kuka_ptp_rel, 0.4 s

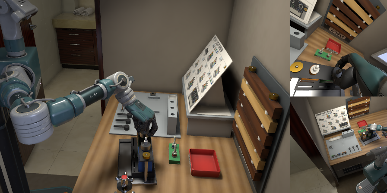R joints 107 70 -103 113 62 -79 74, 542 -317 152, 0 2 -100, 88 -48 -1, 29, tips 16 26 124, 24 69 126, 7 70 126, -9 41 57, -21 41 52. Torso joints 653. Base. Camera 375 -1135 750, 18 86 -47, 98 -19 2

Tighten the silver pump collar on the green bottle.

PTP_REL {A1 -1.20, A2 -4.81, A3 0.77, A4 -1.73, A5 -0.70, A6 -10.71, A7 16.18}
GRIP(34.3)
SET_thumb({thumb_x -1.6, thumb_y -11.8, thumb_z 1.5})
SET_index({index_x 0.5, index_y 8.4, index_z 0.5})
SET_middle({middle_x 0.3, middle_y 8.9, middle_z 1.1})
SET_base({forward 0.0, left 0.0, turn_left -0.06})
